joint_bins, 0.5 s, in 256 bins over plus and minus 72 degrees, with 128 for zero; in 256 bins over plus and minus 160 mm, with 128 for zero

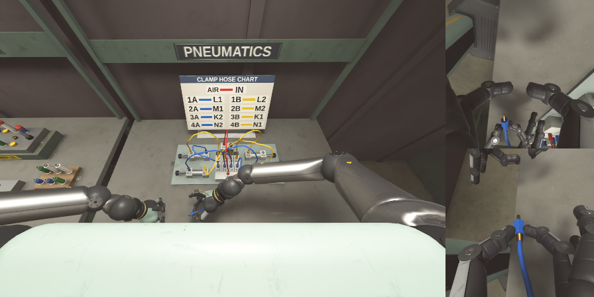R joints 50 25 -104 103 -31 -5 146, 243 125 96, -30 69 -66, 95 15 -27, 8, tips 0 -14 143, 23 78 145, 0 11 145, -23 81 144. L joints 59 78 -120 129 -27 -28 -51, 235 269 82, 5 -26 -97, 98 20 0, 16, tips 0 18 129, 23 -101 131, 0 -16 130, -23 -103 129. Torso joints 924. Base. Head 0 57. Camera 123 2 817, 54 0 -84, 0 -100 0

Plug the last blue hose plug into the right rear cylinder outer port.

149 141 113 147 126 124 79 0 128 128 128 128 128 128 128 128 128 128 128 128 145 139 136 127 87 129 138 32 128 128 128 128 128 128 128 128 128 128 128 128 128 128 128 128 128 128
